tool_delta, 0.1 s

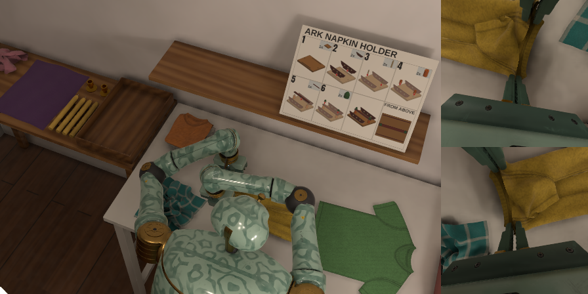R 10 1602 1012, 14 98 13, 91 -8 -41, 7. L 55 1599 1118, 13 98 -11, -91 16 38, 2. Base. Camera 1648, 0 78 62, 100 -1 0

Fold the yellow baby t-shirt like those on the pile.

R502505487501500500499 L500494487499500500499 B500500500
